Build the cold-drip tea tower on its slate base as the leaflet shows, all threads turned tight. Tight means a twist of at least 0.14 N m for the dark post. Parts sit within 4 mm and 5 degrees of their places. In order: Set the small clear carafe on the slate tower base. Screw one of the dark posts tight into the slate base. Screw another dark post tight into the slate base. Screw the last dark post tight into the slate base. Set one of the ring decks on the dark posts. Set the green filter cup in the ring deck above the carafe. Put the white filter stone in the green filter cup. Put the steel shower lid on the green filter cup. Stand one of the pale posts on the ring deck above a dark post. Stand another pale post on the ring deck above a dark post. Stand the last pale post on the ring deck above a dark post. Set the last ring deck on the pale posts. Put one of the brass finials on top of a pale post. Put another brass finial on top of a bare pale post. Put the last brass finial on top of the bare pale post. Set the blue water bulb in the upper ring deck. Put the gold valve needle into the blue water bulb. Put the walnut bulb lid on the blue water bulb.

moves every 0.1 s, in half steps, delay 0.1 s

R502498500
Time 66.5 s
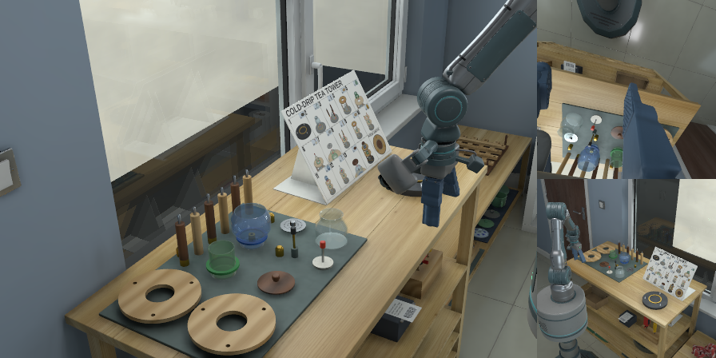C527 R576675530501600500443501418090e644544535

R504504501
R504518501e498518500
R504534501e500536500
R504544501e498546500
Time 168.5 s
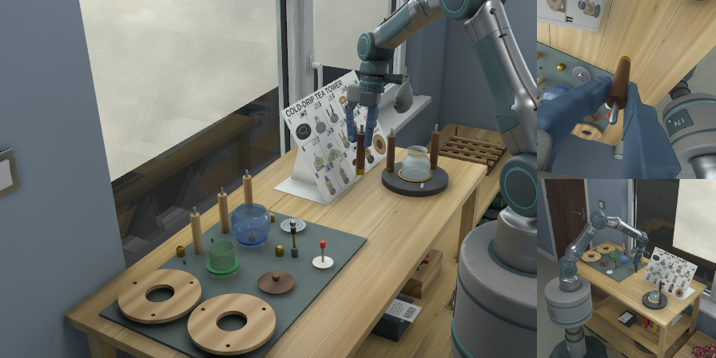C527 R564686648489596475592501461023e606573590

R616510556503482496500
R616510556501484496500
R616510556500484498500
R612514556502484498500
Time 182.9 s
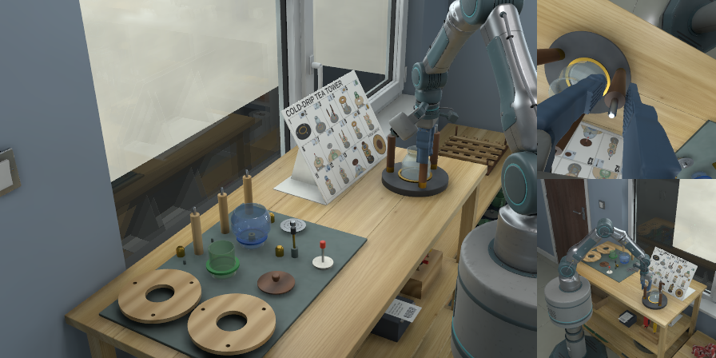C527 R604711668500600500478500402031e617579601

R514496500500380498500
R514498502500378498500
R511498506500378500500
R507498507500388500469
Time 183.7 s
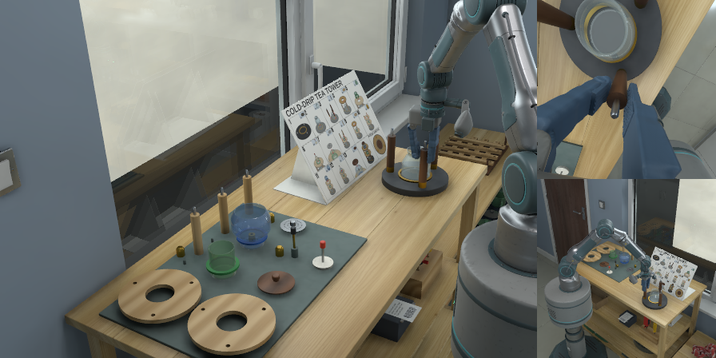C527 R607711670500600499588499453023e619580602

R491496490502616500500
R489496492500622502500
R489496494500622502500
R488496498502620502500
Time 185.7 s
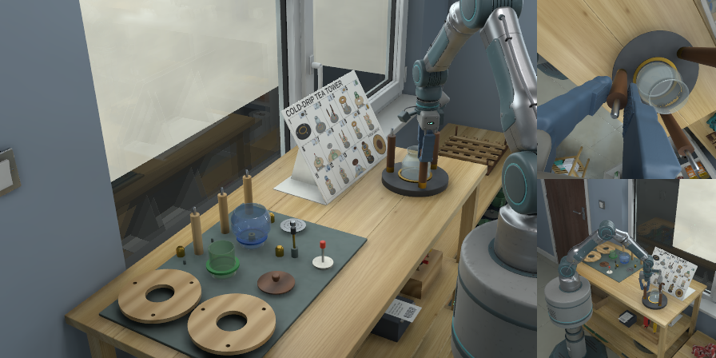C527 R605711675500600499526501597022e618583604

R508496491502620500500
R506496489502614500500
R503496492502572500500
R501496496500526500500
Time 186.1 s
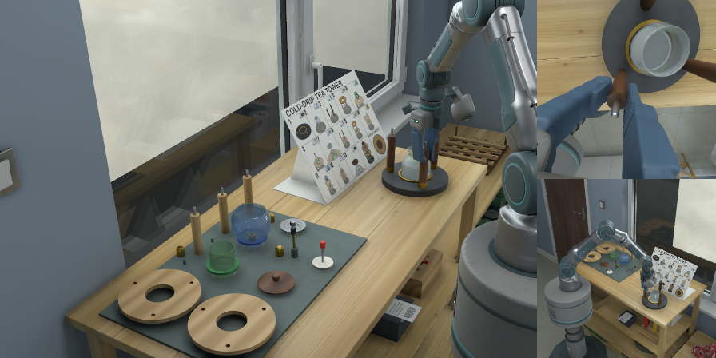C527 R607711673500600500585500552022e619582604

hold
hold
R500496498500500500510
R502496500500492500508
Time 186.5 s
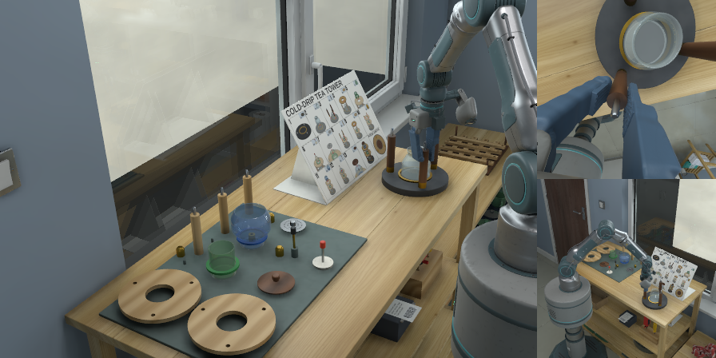C527 R607711673500600500591500542022e619582604

R499496504502450500500
R495496507500404498500
R491498507500382498500
R487498504500378500500
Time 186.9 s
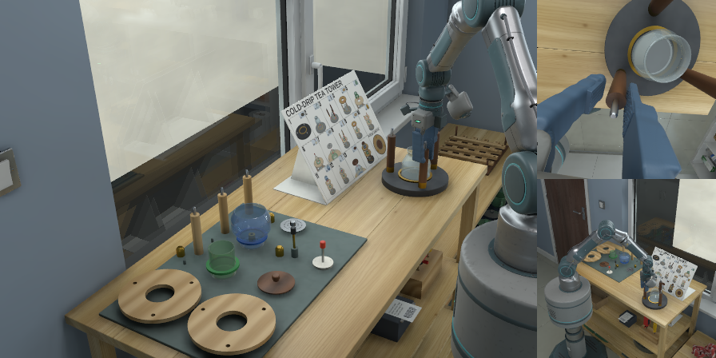C527 R606711675500600500562500578031e618582604

R488496500500380500500
R486496498502380500500
R487498496502380500500
R487496492500380500500
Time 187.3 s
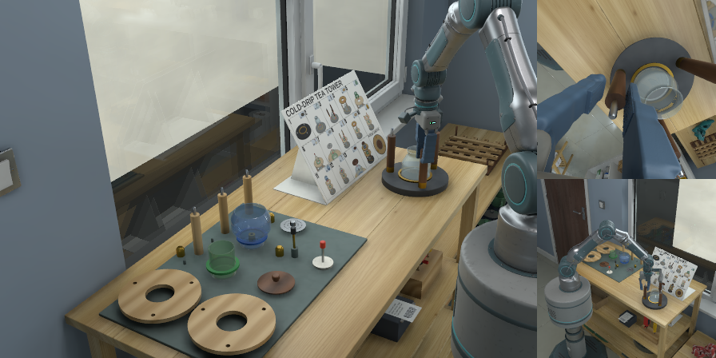C527 R603711675500600500477500597031e617583605

R490496490500380500500
R492496486500378500500
R494498485500378500500
R495498483500380500500
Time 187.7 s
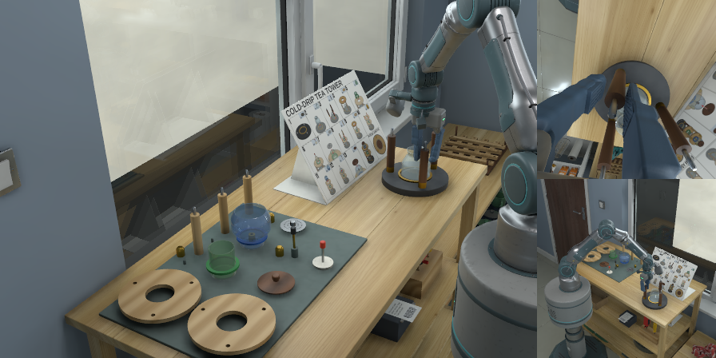C527 R601711673500600500410500543031e616582604

R499498484500380500500
R503496484500380500500
R507498485500380500500
R509498485500380500500
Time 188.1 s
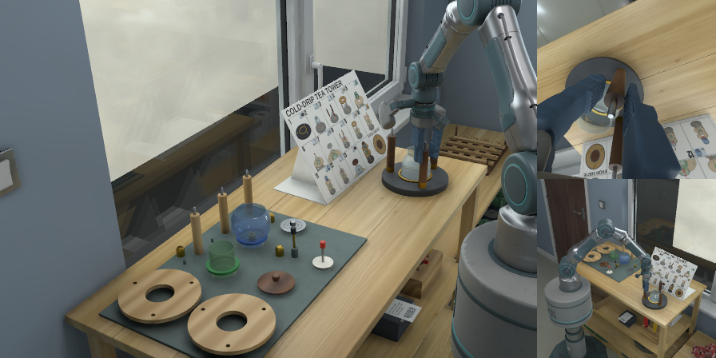C527 R601711670500600500410500456031e616581602

R510496488500380500500
R514496490500380500500
R515496494500378498500
R515498496500378498500
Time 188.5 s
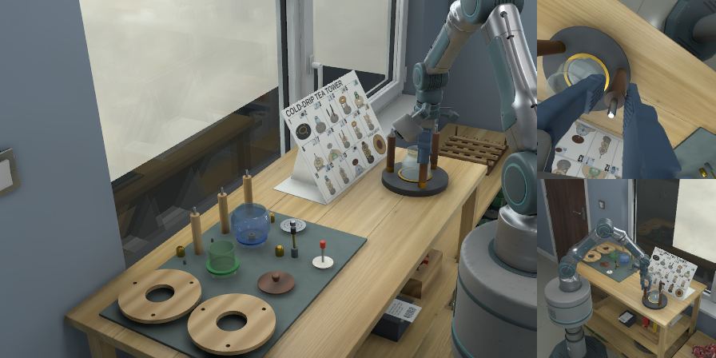C527 R604711669500600500489500401031e617579601

R514498500500380498500
R514498502500380498500
R511498506500380498500
R507496507500388498469
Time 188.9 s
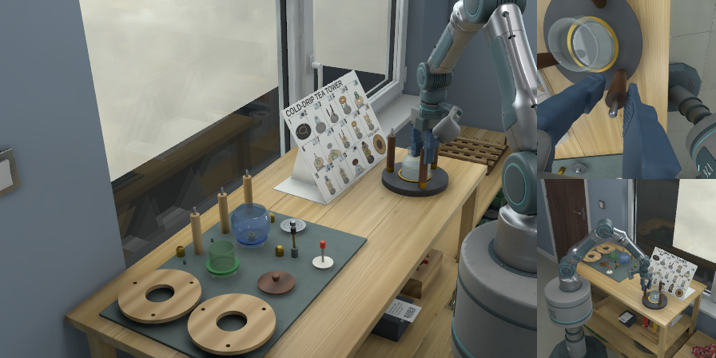C527 R607711669500600500571500429031e619580602

R503496505500430500500
R500496500500484500500
R497498495500546500500
R493498491500594500500
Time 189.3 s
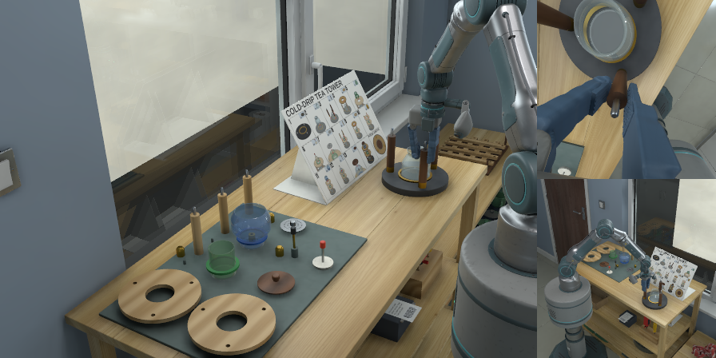C527 R607711670500600499586500449023e619580602

R491498490502616500500
R489498492502622502500
R489498496500622502500
R488498498500620502500
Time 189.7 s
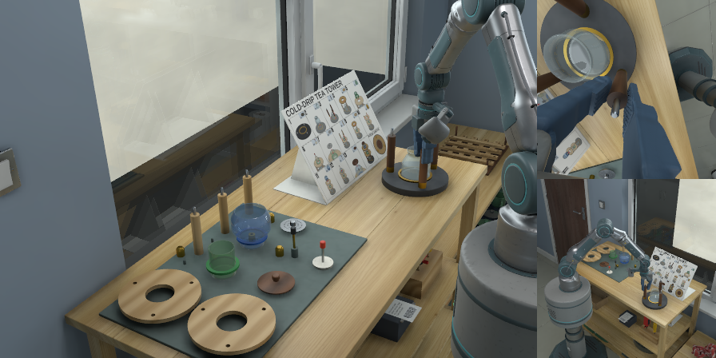C527 R605711669501600500518500402022e618580601

R488498500502620502500
R489498502502620502500
R491498505502620502500
R493498505502620502500
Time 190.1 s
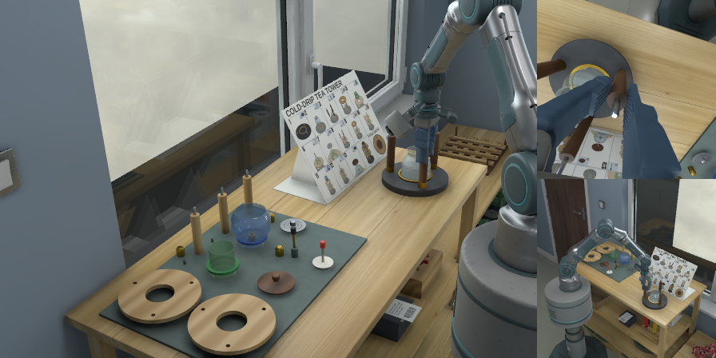C527 R603711670501600499435500424022e616580602

R495496507504622503500
R497496508504622503500
R499496508502620502500
R501496508502620502500
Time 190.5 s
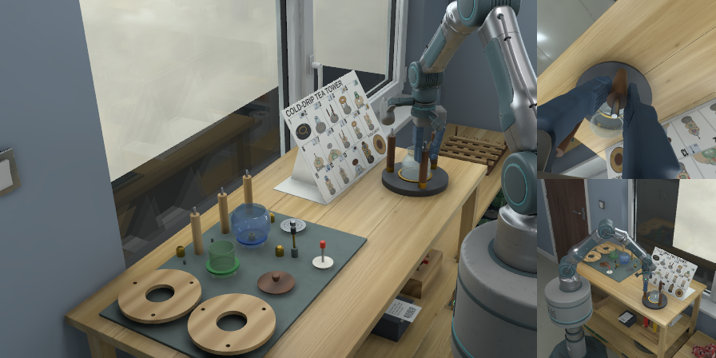C527 R602711672500600499400500503022e616581603

R503496507502622500500
R505496505502622500500
R508496503502622500500
R510496502502620500500
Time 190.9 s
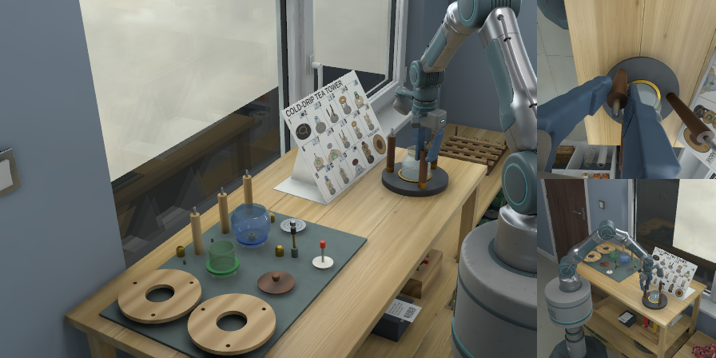C527 R603711674500600499440501580022e616583604

R510496500502620500500
R511498498502622500500
R509498495502622500500
R509498493502622500500
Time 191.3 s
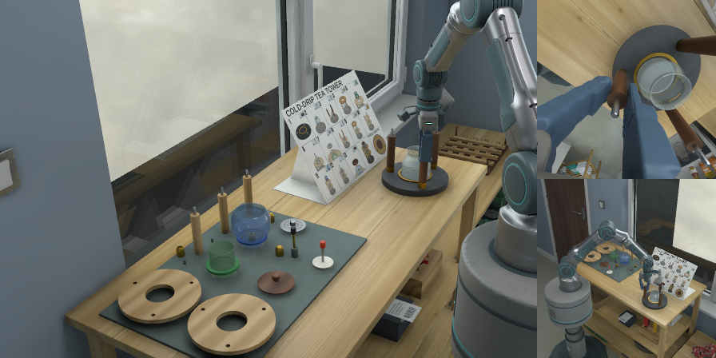C527 R605711675500600499526501597022e618583605

R508498491502620500500
R506498491502612500500
R503498492502572500500
hold
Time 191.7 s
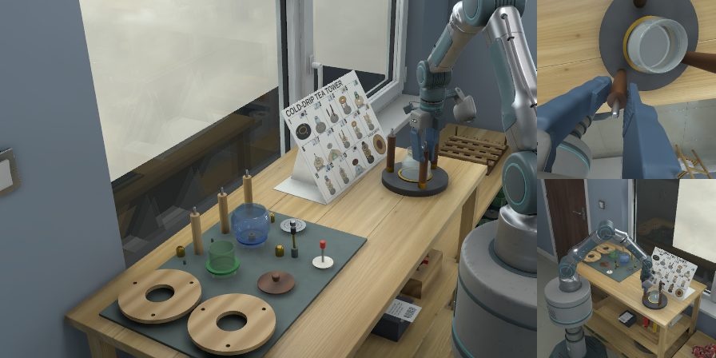C527 R607711673500600500589500546022e619582604

R498496498500504500500
hold
hold
R500496500500500500510
R502496500500492500508
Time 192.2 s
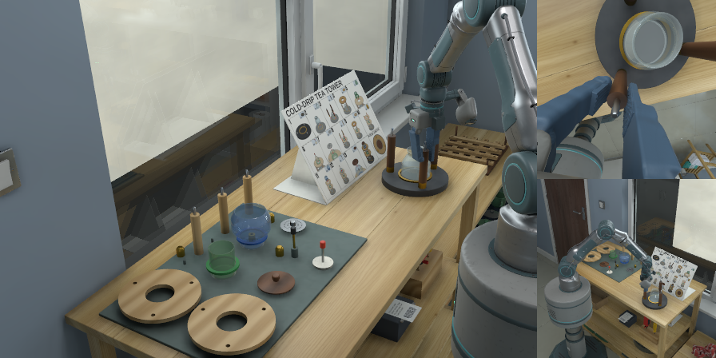C527 R607711673500600500591500542022e619582604

R499496504502452500500
R495498505502410498500
R493498507500390498500
R489498506500388500500
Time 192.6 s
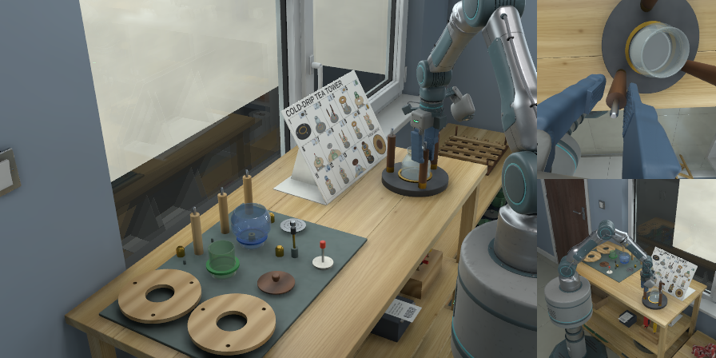C527 R607711674500600500572500570031e619582604

R487496502500388500500
R488496498500388500500
R487496496502388500500
R487498494502388500500
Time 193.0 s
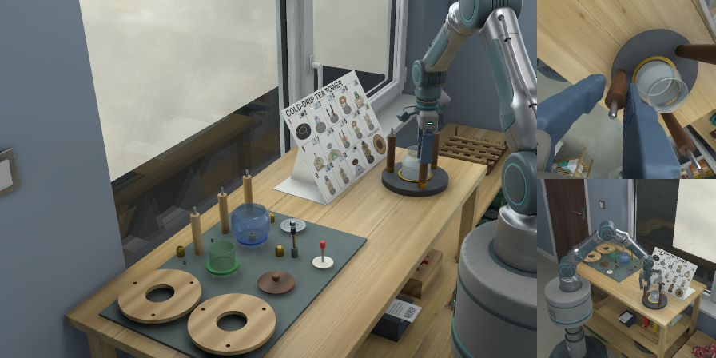C527 R604711675500600500497500600031e617583605

R490496490500386500500
R492496488500386500500
R492498486500388500500
R494498485500388500500
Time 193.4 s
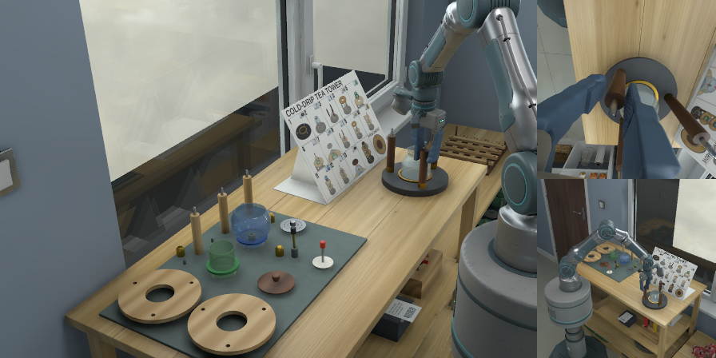C527 R602711674500600500423500564031e616583604

R496496485500388500500
R500496486500388500500
R503498484500388500500
R507498485500388500500
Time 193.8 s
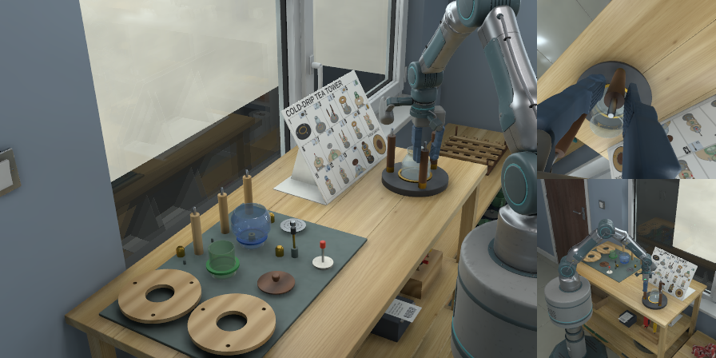C527 R601711671500600500401500486031e616581603

R508496487500388500500
R510496488500386500500
R512498490500386500500
R513498494500388498500
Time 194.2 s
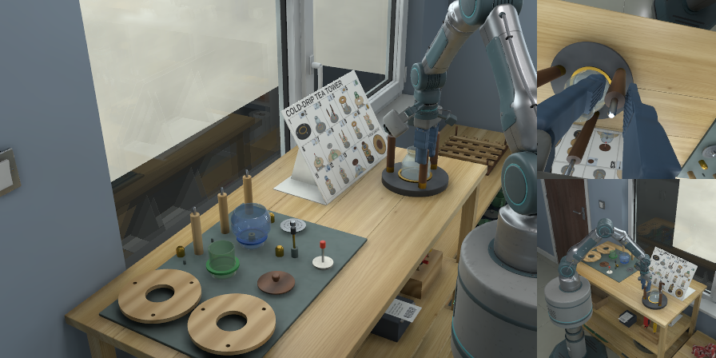C527 R602711669500600500444500417031e617580601

R515498496500388498500
R514498498500388498500
R512496502500388500500
R510496504500394500469
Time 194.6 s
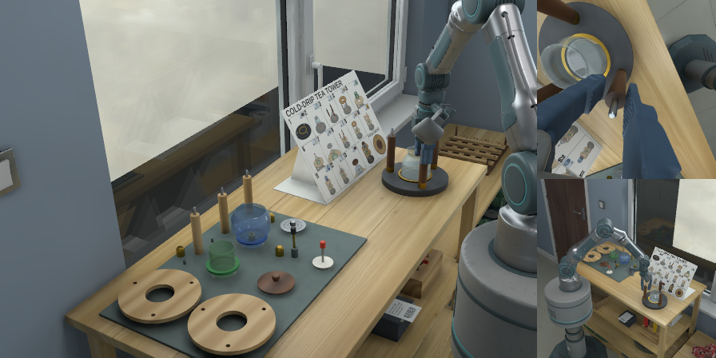C527 R605711669500600500524500403031e618580601

R506498503500434498500
R500498500500486498500
R495496495500544500500
R491496492500588500500
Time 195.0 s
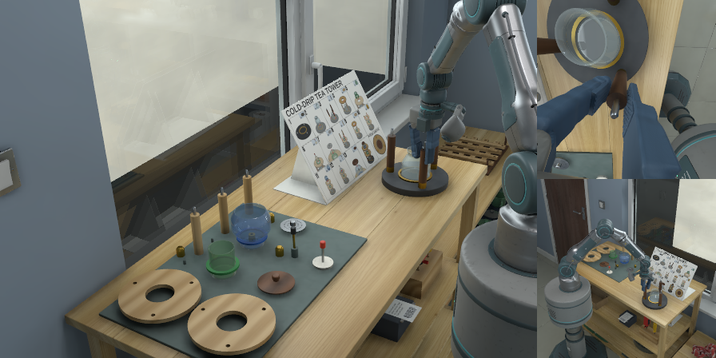C527 R606711670500600500563500423023e618580602

R489496494500610500500
R489496496502614502500
R488496498502614502500
R488496500502614502500
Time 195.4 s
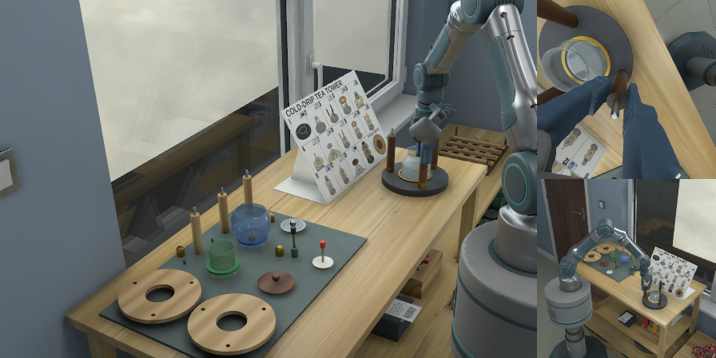C527 R604711669501600500489500401022e617580602

R489496502502614502500
R491496505502614502500
R493496507502614502500
R495496507502614502500
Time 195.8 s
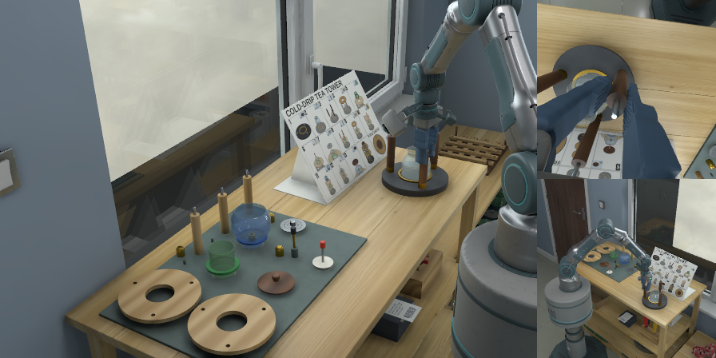C527 R602711670501600499418500443022e616581603

R497496508504614503500
R499496508504614501500
R501496508502614500500
R503496507502616502500
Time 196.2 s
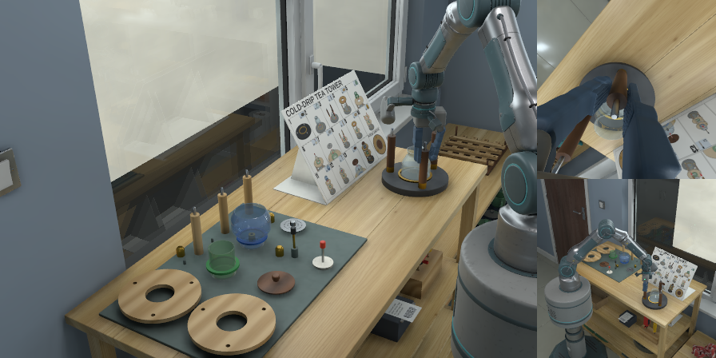C527 R602711673500600499403501524022e616582604

R505496507502616500500
R507496505502614500500
R510496504502614500500
R512496502502616500500
